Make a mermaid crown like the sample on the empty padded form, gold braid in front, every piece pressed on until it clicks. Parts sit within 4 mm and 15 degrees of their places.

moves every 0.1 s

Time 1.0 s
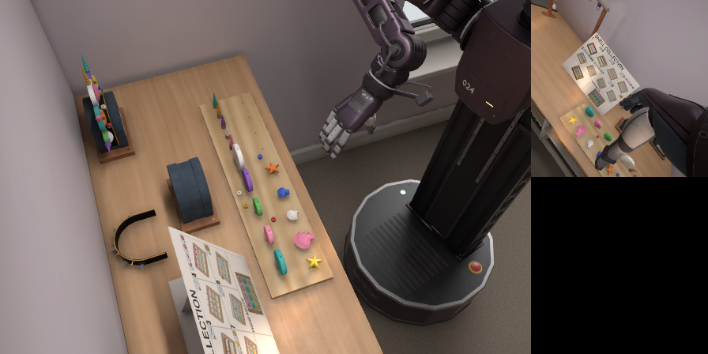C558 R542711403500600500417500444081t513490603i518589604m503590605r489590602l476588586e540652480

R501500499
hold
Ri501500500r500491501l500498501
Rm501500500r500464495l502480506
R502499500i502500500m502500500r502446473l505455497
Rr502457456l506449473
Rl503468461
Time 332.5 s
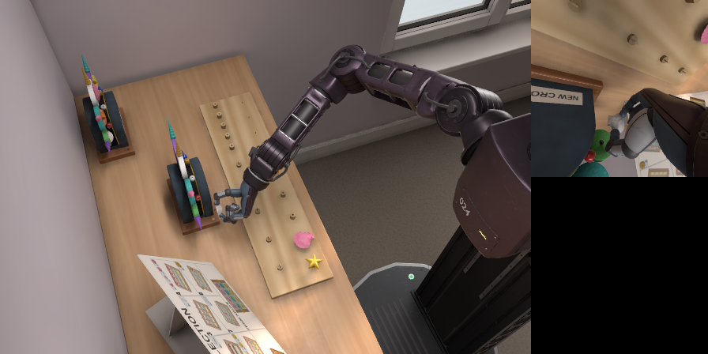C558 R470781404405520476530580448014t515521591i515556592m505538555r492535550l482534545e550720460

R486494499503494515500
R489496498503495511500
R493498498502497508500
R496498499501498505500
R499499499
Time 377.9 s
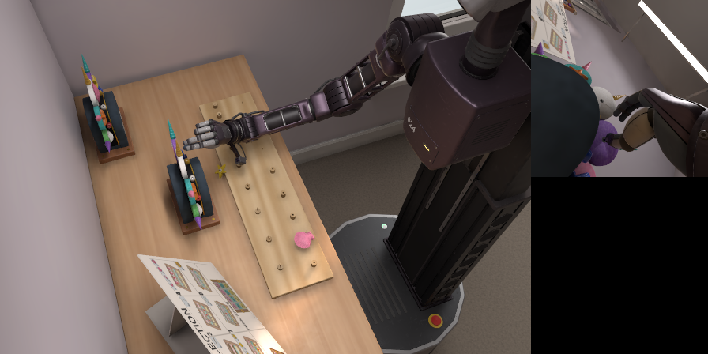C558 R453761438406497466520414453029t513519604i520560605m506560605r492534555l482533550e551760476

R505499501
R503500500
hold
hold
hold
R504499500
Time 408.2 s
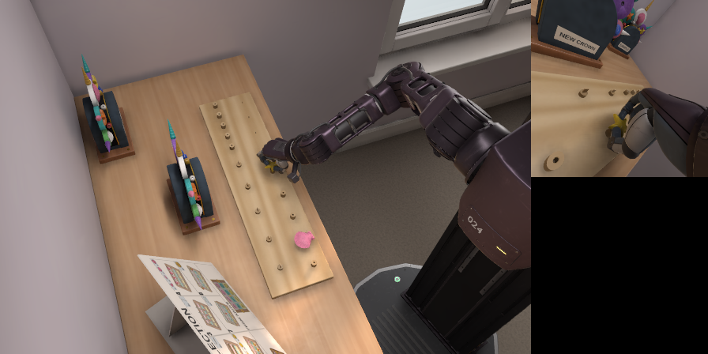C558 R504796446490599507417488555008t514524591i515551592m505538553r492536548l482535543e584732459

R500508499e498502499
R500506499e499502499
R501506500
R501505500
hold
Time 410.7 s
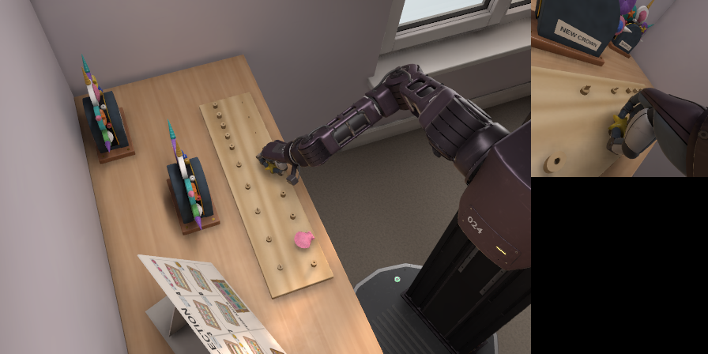C558 R503799446490599507417487555008t514523590i515551591m505537556r492535550l482534545e584733459

R500500497
R501501498
R502502500
R502503500
R501503500
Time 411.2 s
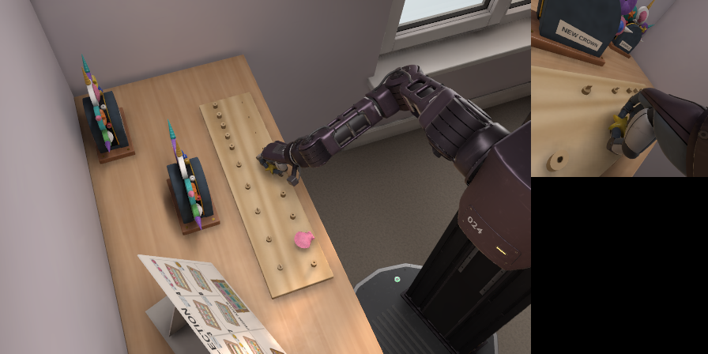C558 R503799446490599507417487555008t514523590i515551591m505537556r492535550l482534545e584733459

R501503500t500502500r500500501
Ri500496499r500501500
Rt500503499i500495498m500501499r500501499l501500499
Ri501494498r500501498
Rm500501498l500501498
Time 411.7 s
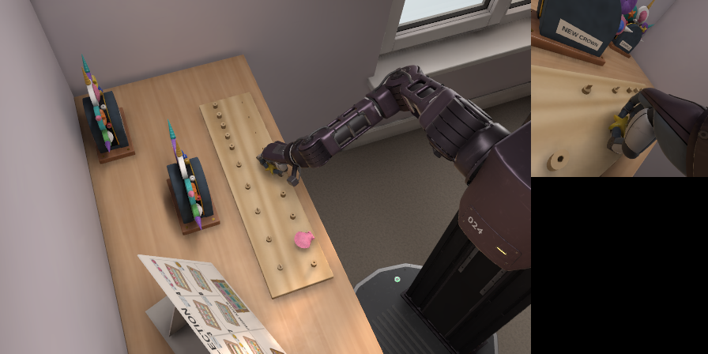C558 R503799446490599507417487555008t514524590i515551591m505537555r492535549l482534545e584733459

R500500499m500500498r500500498
R499498498
R499498497
R500498496
R502499497
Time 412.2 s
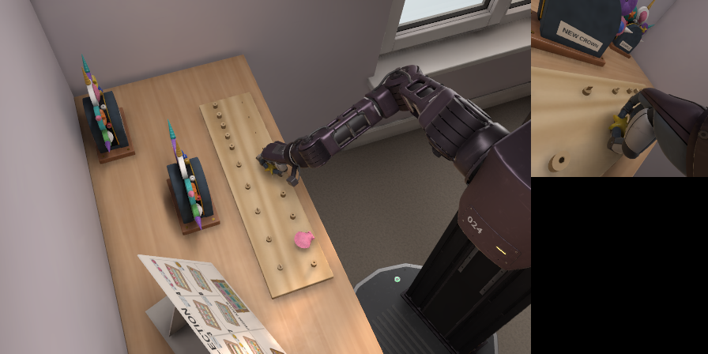C558 R503799445490599507418488555008t514524590i515551592m505538553r492535547l482535543e584733459

R503500499i501495497r500501500
R503500501t501500500i500496498m500500501r500500501
R502499502m500500502r500500502l501499501
R501499502m500500503r500499502l501499502
R500500502t500501499i501496498r500499502
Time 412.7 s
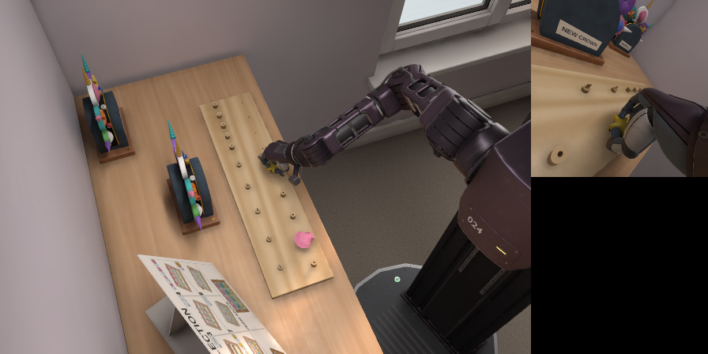C558 R504798446490599507417488555008t515524591i515551592m505537555r492535549l482534544e585733459

R498500502
R497500501
R497500499
R497500498
R497499497e495498501
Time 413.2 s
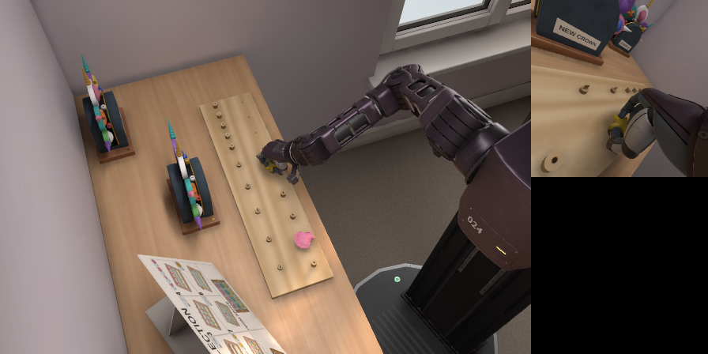C558 R503799447490599507418487555008t515524591i515551592m505537556r492535550l482534545e584733459

R498499496
R500500496
R501500496
R502501498
R503502500
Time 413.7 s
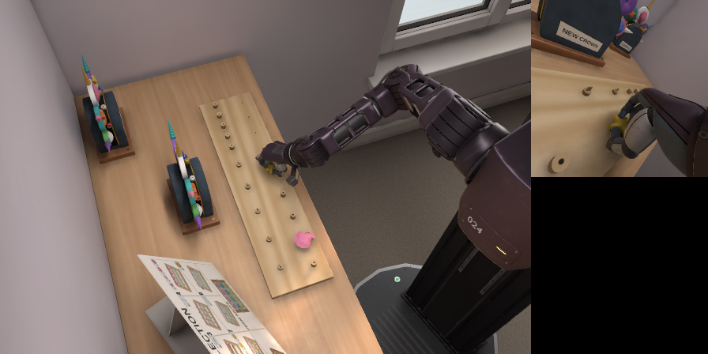C558 R503799445490599507417487555008t515524591i515551592m505537556r492535550l482534545e583733459

R502503501
Rt499501500m500499501r500500501l500500501
R500501500
hold
hold
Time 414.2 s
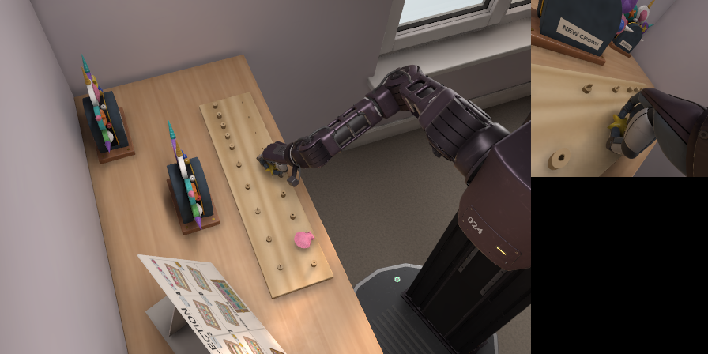C558 R504800446490599507417487555008t515523591i515551591m505537557r492535551l482534546e584733459

Rt499500499i500498499
Rt500500499i500499500
Rt500498500i500502500
Rt500496501i500505500
Rt498490501i499513500m500500501r500500501l500500501
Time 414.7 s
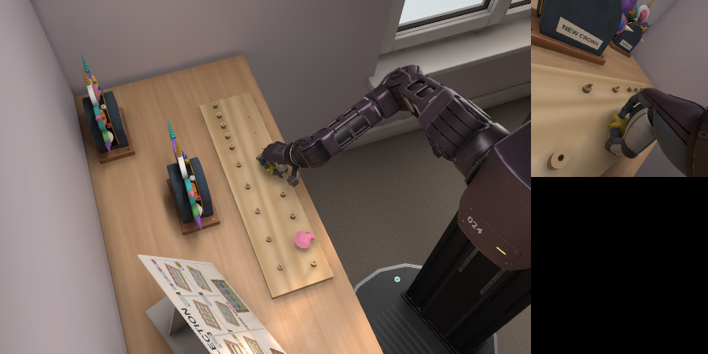C558 R504800446490599507418488555011t516521591i515553591m505537557r492535551l482534546e584733459

R500500499t497482503i498520502m500500503r500500502
Rt497486501i498515502m500500504l500500501
Rt498494500r500500502l500500501
Rm500500502l500500501
Rr500500502l500500501
R500498499t500501500m500500501l500500501
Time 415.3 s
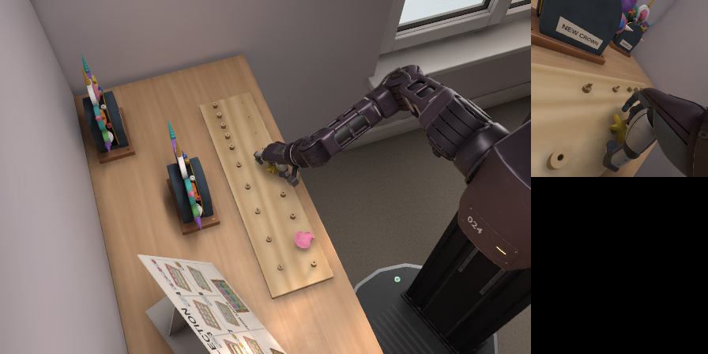C558 R504800446490599507418487555035t512506592i513571593m505536561r492535554l482534548e584733459

R500495499l500500501
R500491499r500499501l501499502
R500487499
R500483499
R500479499
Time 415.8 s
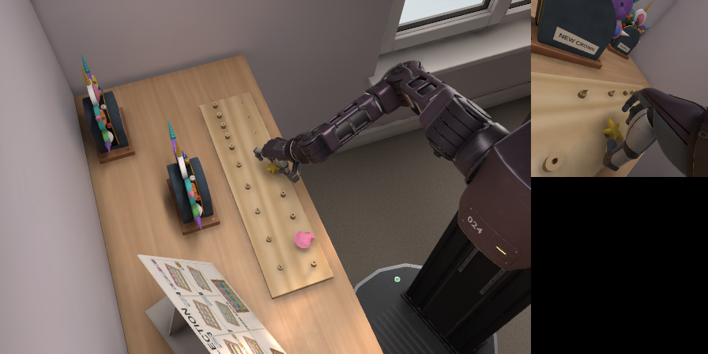C558 R504794446490599507417487555034t512507592i513571593m505536562r492534556l482533550e584731460

R500483499e499489506
R500491498
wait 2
R500500499
Rt500499501i500501502m500500501
Rt501497506i501505507m499501510
